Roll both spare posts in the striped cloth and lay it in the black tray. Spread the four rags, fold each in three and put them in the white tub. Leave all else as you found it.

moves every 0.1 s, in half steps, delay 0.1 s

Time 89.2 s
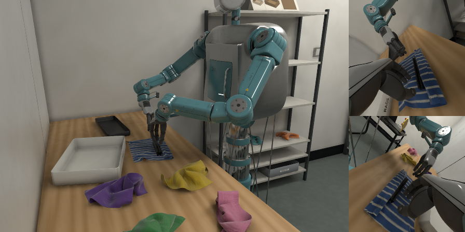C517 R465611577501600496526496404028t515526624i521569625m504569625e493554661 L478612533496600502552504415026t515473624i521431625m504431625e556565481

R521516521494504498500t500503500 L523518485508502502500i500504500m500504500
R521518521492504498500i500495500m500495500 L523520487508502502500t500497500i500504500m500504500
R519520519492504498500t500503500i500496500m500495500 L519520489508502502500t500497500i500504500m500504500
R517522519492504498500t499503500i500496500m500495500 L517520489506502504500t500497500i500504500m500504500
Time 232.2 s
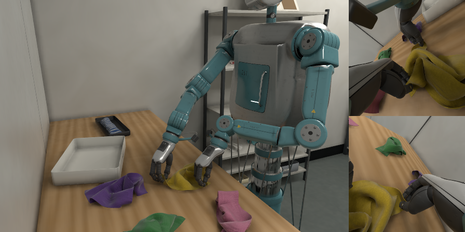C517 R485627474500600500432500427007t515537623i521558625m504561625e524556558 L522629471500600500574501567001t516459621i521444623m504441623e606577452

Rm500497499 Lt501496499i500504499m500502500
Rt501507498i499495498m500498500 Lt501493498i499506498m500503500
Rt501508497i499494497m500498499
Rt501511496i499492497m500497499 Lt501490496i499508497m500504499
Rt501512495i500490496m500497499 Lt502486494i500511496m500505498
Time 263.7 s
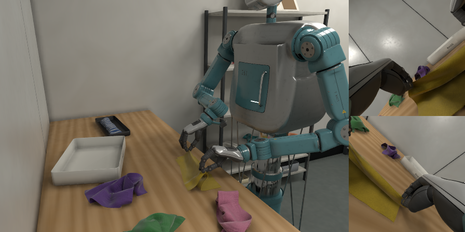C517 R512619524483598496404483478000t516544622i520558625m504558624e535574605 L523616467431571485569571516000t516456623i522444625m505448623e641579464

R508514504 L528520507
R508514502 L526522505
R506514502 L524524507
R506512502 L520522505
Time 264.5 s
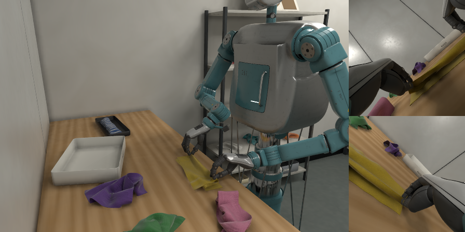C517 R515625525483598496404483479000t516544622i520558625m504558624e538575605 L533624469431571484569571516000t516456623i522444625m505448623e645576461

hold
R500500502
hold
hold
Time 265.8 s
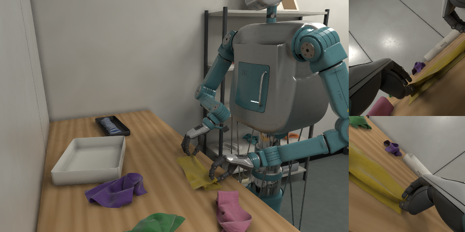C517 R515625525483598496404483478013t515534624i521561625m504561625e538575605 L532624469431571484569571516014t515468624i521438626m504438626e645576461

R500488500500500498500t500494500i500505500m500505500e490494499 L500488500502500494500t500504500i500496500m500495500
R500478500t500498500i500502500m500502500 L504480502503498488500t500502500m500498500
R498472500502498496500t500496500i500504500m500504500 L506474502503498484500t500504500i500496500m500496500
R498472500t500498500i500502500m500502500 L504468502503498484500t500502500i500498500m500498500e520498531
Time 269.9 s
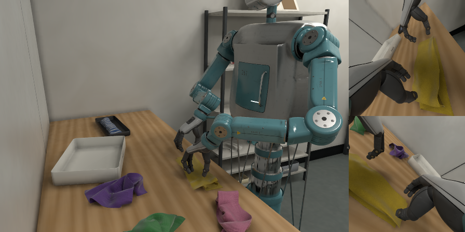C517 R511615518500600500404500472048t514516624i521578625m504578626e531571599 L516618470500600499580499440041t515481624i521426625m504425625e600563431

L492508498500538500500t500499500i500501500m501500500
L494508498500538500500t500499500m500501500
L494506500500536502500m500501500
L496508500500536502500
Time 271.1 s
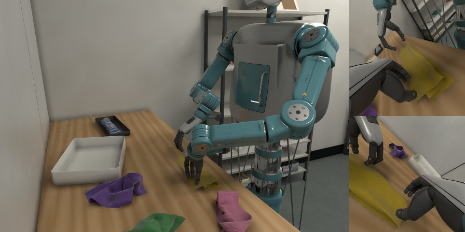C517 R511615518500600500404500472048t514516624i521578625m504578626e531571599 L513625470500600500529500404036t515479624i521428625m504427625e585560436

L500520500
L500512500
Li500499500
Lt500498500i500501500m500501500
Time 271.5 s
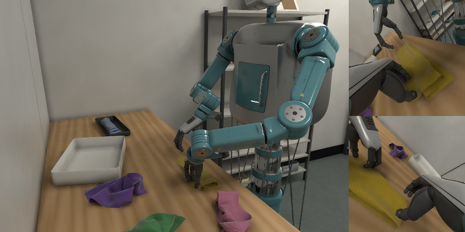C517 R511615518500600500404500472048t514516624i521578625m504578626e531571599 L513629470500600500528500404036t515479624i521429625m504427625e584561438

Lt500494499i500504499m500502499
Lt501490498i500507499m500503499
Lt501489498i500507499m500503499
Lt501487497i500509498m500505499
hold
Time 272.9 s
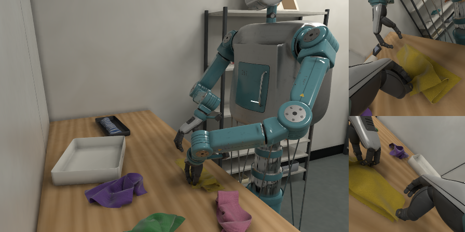C517 R511615518500600500404500472048t514516624i521578625m504578626e531571599 L513629470500600500528500404002t516458621i521444623m504440623e584561438

hold
Lt501486495i499511497m500504499
Li499511496m500504499
Lt502484493i499513495m500504498
Lm500504499
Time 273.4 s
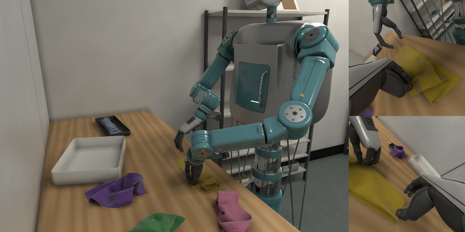C517 R511615518500600500404500472048t514516624i521578625m504578626e531571599 L513629470500600500528500404000t516458621i521444624m504444623e584561438

Lt502483493i500514495
hold
Lt502482492m501504498
L502504500500502498500i498514494m501505498
Lt502481492
hold
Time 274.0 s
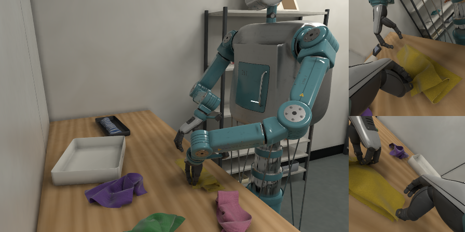C517 R511615518500600500404500472048t514516624i521578625m504578626e531571599 L513629470500600500528500404000t516458622i522445624m505446623e584561438

L500504500i498515494
L500502500
L504490502m500505498
L508476504i500516493e513490479
L512466505
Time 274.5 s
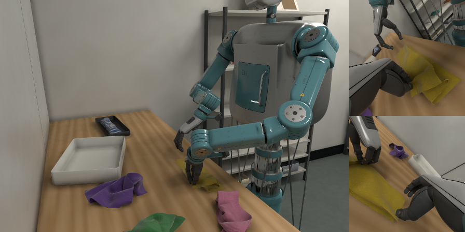C517 R511616518500600500404500472048t514516624i521578625m504578626e531572599 L513627470500600500528500404000t515458622i520444625m505446623e584561438

L516464505t503480491m500505498
L518462507
L522464509
L531464510
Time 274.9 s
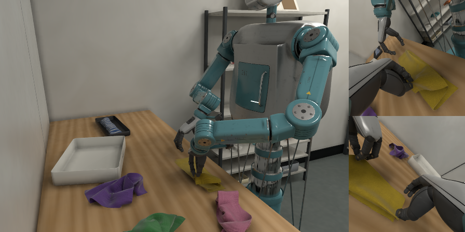C517 R511615518500600500404500472048t514516624i521578625m504578626e531572599 L517620471500600500528500404000t516457622i524445625m505446624e587559433

L537466514
L543468516
L545472516
L547484516500500500500
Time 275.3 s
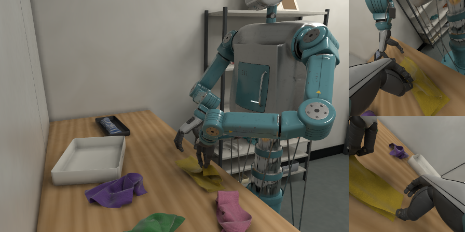C517 R511615518500600500404500472048t514516624i521578625m504578626e531572599 L525613474500600500528500404000t516457622i524445625m505446624e594557428

L543496516
L541510514
L533518512
L516524505
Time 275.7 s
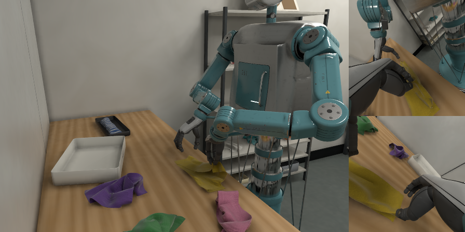C517 R511615518500600500404500472048t514516624i521578625m504578626e531572599 L534613477500600500528500404000t516457622i524445625m505446624e601557425

L498524496
L475524489
L461524484
L457524480
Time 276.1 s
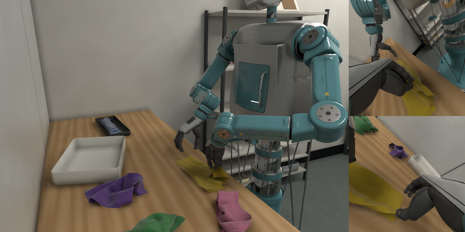C517 R511615518500600500404500472048t514516624i521578625m504578626e531572599 L532618476500600500528500404000t516457622i524445625m505446624e602559426

L461524482
L465524484
L469522486
L473520487500496500500
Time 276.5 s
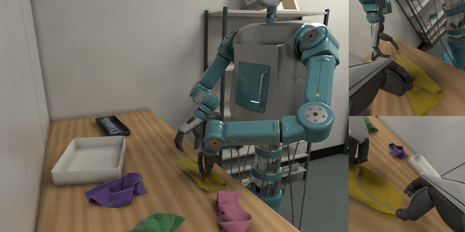C517 R511615518500600500404500472048t514516624i521578625m504578626e531572599 L524623472500600500528500404000t516457622i524445625m505446624e595560430

L480518491500494500500
L486516495500492502500
L490512497500494502500
L494508496498496500500
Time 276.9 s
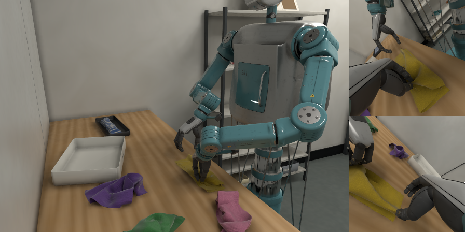C517 R511615518500600500404500472048t514516624i521578625m504578626e531572599 L520626471500600501532501405000t516457622i524445625m505446624e592561433

hold
L500502500
hold
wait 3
L500496494500496500500
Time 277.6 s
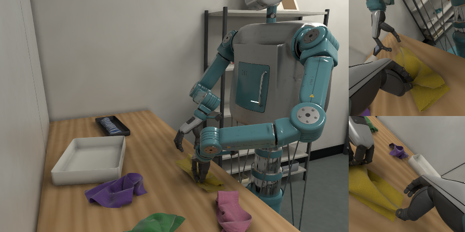C517 R511615518500600500404500472048t514516624i521578625m504578626e531572599 L519627470500600500533500405000t516457622i524445625m505446624e591561433

L497494490500494500500
L495494486500492500500
L497494484500492500500
L497496484500490500500
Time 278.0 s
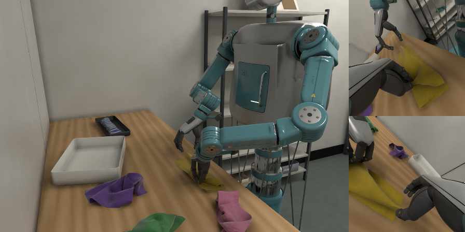C517 R511615518500600500404500472048t514516624i521578625m504578626e531572599 L519626469500600500536500407000t516457622i524445625m505446624e592561433

L499498486502490500500
L499502486500490500500
L501504486500490500500
L501506488500492500500
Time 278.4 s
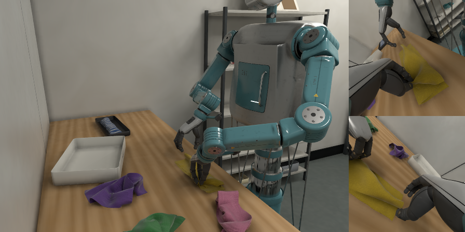C517 R511615518500600500404500472048t514516624i521578625m504578626e531572599 L519626465500600500543500410000t516457622i524445625m505446624e594560431

L502506492500492500500
L500504496
hold
hold
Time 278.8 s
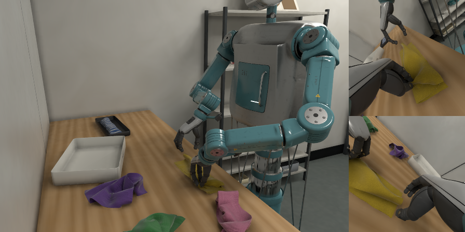C517 R511615518500600500404500472048t514516624i521578625m504578626e531572599 L519627464500600500547500412000t516457622i524445625m505446624e595561431

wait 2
R508502502500498504500t501502500i500499500m500499500
R516504503498496508500t501507500i500496500m500497500
R522508503497494512500t501503500i500498500
R522510503495494512500t500507500i500493500m500492500
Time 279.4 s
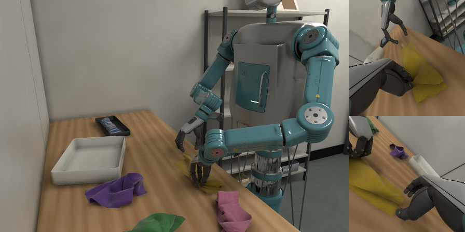C517 R512616518498600499404498471045t515517624i521577625m504577626e532572600 L519627464500600500547500412000t516457622i524445625m505446624e595561431

R522514503495492512500t500504500i500495500m500494500
R520516503495492514500t500506500i500493500m500493500e509502514
R516518503495492516500t500509500i500491500m500494500
R512520501495492514500t500509500i500490500m500494500
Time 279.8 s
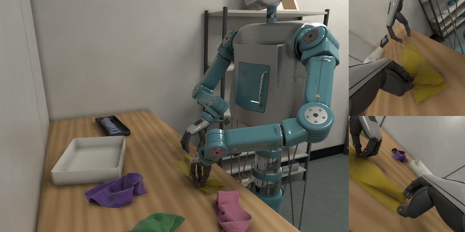C517 R517618519488599496407487466032t515523624i521570625m504570626e534573602 L519627464500600500547500412000t516457622i524445625m505446624e595561431

R508522502497494510500t500503500i500495500m500494500
R502524502t500503500i500496500m500495500
R500526500t500504499i500497499m500498499
R498528500t501511497i499493498m500497498
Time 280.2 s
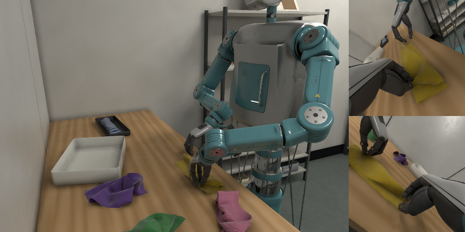C517 R518623519481598492409479463017t515530624i521562625m504563626e536574604 L519627464500600500547500412000t516457622i524445625m505446624e595561431

R498526498t500499500i499500500m500499500
R498524498t500502500i500498500m500498500 L500498500
Rt499496502i500503501m500500501 L496486498500500502500
R500506500t500501500i500499500 L492474496498500504500
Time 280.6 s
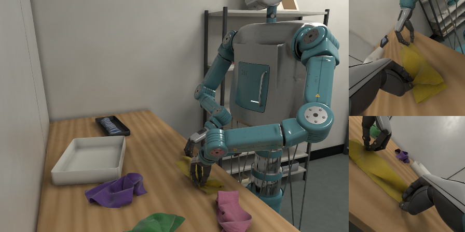C517 R518628519481598492409479463010t516535623i521559625m504561625e538575604 L519627464500600500547500412000t516457622i524445625m505446624e595561431

Rt500497501i500502500 L486466495498502504500
R498506502t500496501 L482462493498502504500
Rt500495502i500502501 L478464491498502506500
Rt500495502 L474470491496502506500
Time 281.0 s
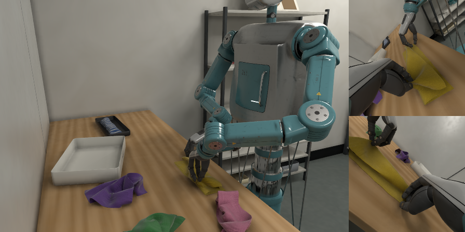C517 R518628519481598492409479463009t515536623i521560625m504561625e538575604 L516620463497600499546500411000t516457622i524445625m505446624e594559429

Rt500494502 L467478490496500508500
L461486488497500510500
Rt500493501 L455492484495500514500
L447494483493500516500
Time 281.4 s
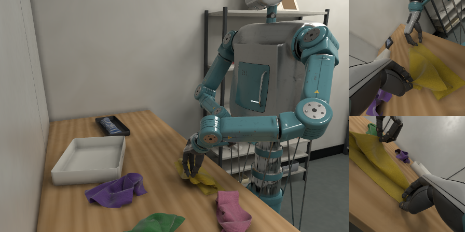C517 R518628519481598492409479463011t515535624i521561626m504561625e537575604 L510615461491600497546501411000t516457622i524445625m505446624e591557429

Rt500493501 L445496481493500516500
L443498481493500516500
Rt500493502 L447504481493500516500
Rt500492502 L453510484495500514500
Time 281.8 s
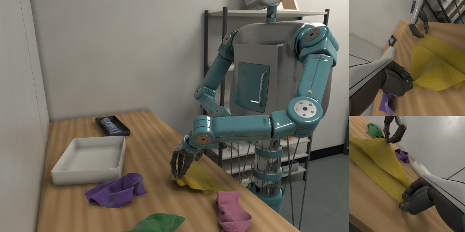C517 R517628519481598492409479463012t515534624i521561626m504561625e537575604 L498614457480598492546502411000t516457622i524445625m505446624e585556432

L457518486495500512500
L461526486495500510500
L465532488495500510500
Rt500492502 L467532490496500508500
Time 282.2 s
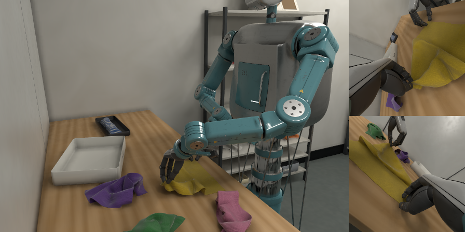C517 R517628519481598492409479463012t515534624i521561626m504561625e537575604 L489618453471595489545503411000t516457622i524445625m505446624e579557437

Rt500491502 L472534491496500508500
L476530493496500508500
L488520497
hold
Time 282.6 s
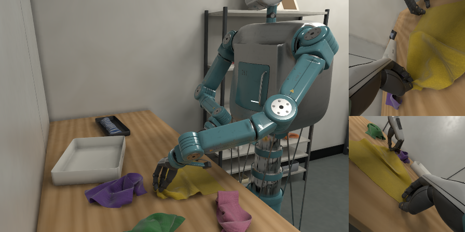C517 R517628519481598492409479463012t515534624i521561626m504561625e537575604 L482625452466593486545503411000t516457622i524445625m505446624e573557444

hold
Rt499491502 L500500500
hold
L500500498t502483493i496514494
Rt499490501 L500500496t501493497i497507497m500501499
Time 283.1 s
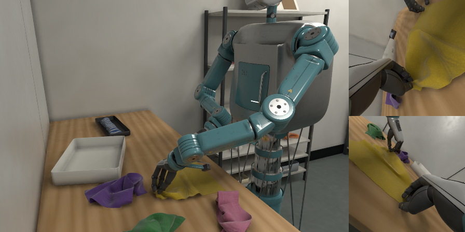C517 R517628518481598492409479463012t515534625i521561626m504561625e537575604 L482625451465593486545503411000t516457622i524445625m505446624e573557444

L502500496t500507501i498497500m500494501
L502500496t500512502i500494500m500492501
L504498496t501513503i500493501m500492502
L504498494t500512502i500491501m500492501
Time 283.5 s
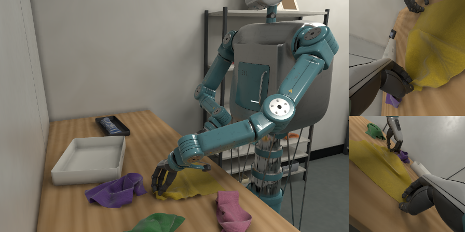C517 R517628518481598492409479463013t515533624i521561626m504561625e537575604 L482625450465593486545503411008t515464623i521441625m504440624e573557444

L502500494t500506500i500495500m500495500
Rt499490502 L502500494t500507500i500493500m500494500
R502502502t499489502i500501500m500502500 L502492498502496498500t500502500i500498500m500498500
R502490502502500498500t499488502 L504478498504492496500t500504500i500495500m500496500
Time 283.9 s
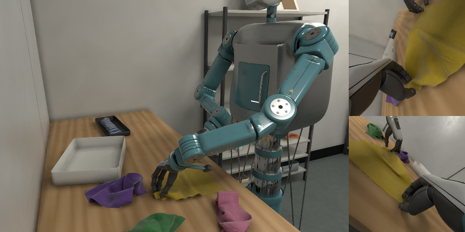C517 R517628518481598492409479463013t515533624i521561626m504561625e537575604 L483625449465593486545503411025t515473624i521433625m504433625e573557443

R502480502502500496500t499487502i500503500m500503500 L504466500508488496500t500504500m500496500e517494473
R500472500502500496500t500495500e484492499 L506462500508486496500i500496500
R498472498502500496500t501503499i500503500m500503500 L508466500510482493500t500503500i500497500m500497500
R496480500504500494500t501507499 L510478499510480493500
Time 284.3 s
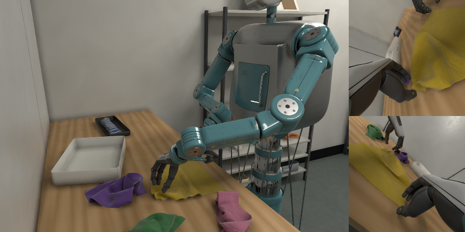C517 R518624519483598493409482463028t514521626i521564626m504564625e536574604 L484618449470594487553506415033t515477624i521429625m504429625e577556439

R496490500t501505499i500502500m500502500 L512488501510476493500
R496496500502500496500 L516496503508470496500
R498498498502502496500i500502500m500502500 L518500503508466496500
R498498498502502496500 L522502505508464496500
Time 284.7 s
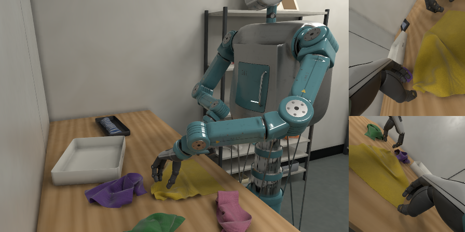C517 R517622519487599495408486463024t515527625i521566626m504566625e534573603 L487616450476596488569508428036t515478624i521428625m504428625e582557435

R496498496502500496500t500499500i500502500 L526500507508462496500
R494498498502500496500 L532500506508460496500
R494498498502502494500t500498500m500501500 L534502508510460495500
R494498498 L539504510510462493500
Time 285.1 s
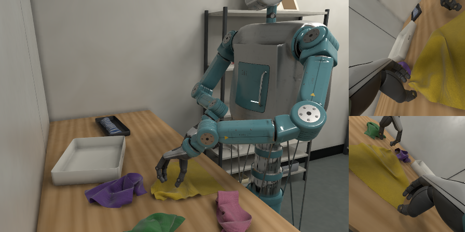C517 R516621518490599496408489463026t515526625i521568626m504567625e533573603 L493616451483598488586509449036t515478624i521428625m504428625e590560432

R494500496502502496500t500498500i500501500m500502500 L543504510510462493500
R492500496502500496500 L547504510508460496500
R492500496502500496500i500502500 L549504511508460496500
R492500498502500496500t500499500 L551506513508462496500
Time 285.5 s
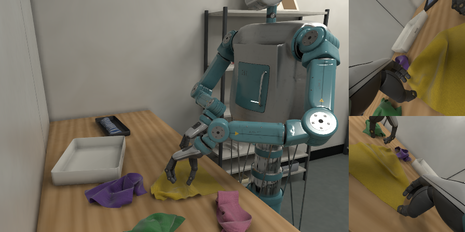C517 R515621518493600497407493464030t515524625i521569626m504569625e533572601 L503617453489599490597508476036t515478624i521428625m504428625e599565434

R492500498502502496500t500499500m500501500 L553506515508462496500
R492498496502502496500 L555508515508464496500
R492498496502502496500t500498500i500501500m500502500 L555508513508466496500
R492500496502500496500 L555510513508468494500
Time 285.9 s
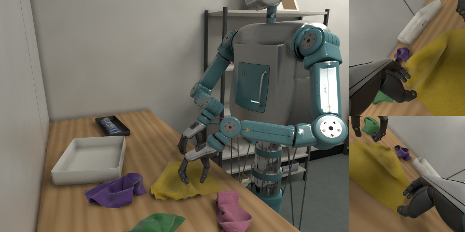C517 R513621517496600499406496465031t515524624i521570626m504570625e532572600 L514618456494600494600506502036t515478624i521428625m504428625e610571438

R490500499502500496500i500502500 L555510513508468496500
R490500499 L555508513506470496500
R492500498500502498500t500499500m501501500 L551508513506474496500
R494500496500502496500 L547510514504476496500e535508518
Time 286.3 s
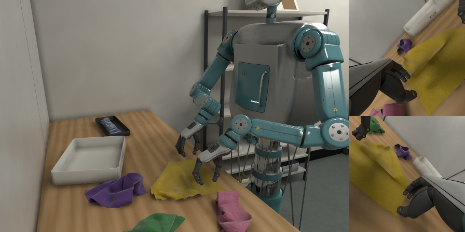C517 R511621517498600500406498465034t515522624i521572626m504572625e531571600 L525620459498600498597502525036t515478624i521428625m504428625e619575444

L535508510504482498500
L518504505
hold
R498500500
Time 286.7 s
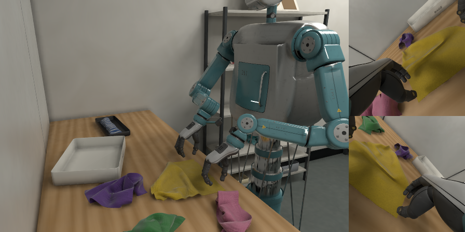C517 R511621516500600500406500466036t515522624i521572626m505572625e530571599 L531621460500600500594500534036t515478624i521428625m504428625e625576447

hold
hold
hold
R500512500 L500512500
R500522500 L500522500
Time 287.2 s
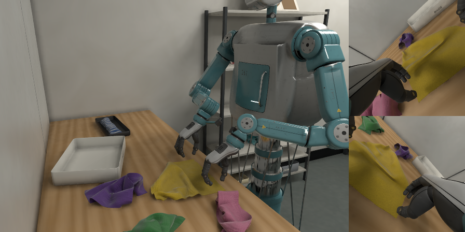C517 R511621516500600500406500466036t515522624i521572626m505572626e530571599 L531621460500600500594500534036t515478624i521428625m504428625e625576446

R502528500 L500528500
R502526500 L500526500
R500526500 L500526500
R500524500 L500524500
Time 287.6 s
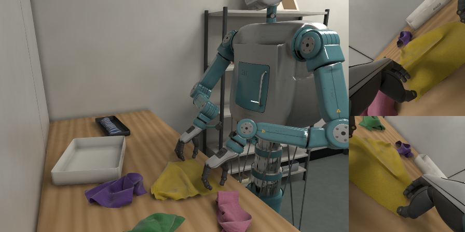C517 R511626516500600500406500466036t515522624i521572626m505572625e532572599 L531626460500600500594500534036t515478624i521428625m504428625e625576448

R500516500 L500516502
hold
L502506500
Rt501501500i500499500 Lt501499500i500502500m500502500
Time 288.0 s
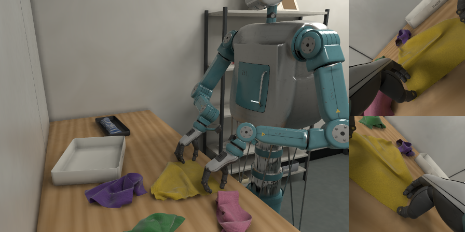C517 R511628516500600499406499466035t515522624i521572626m505572625e532573599 L531629460500600500594500534036t514478624i521428625m504428625e625577449

R502506502t501502500m499498500 Lt501495500m500501500
Lt501491499i500505500m500502500
Lt501489498i500505499m500502499
Rt500503500i501497500m500497500 Lt501489498i500506499m500503500
R502506502t501505499i500495499m500498499 L502506502t501492498i500506498m500504499
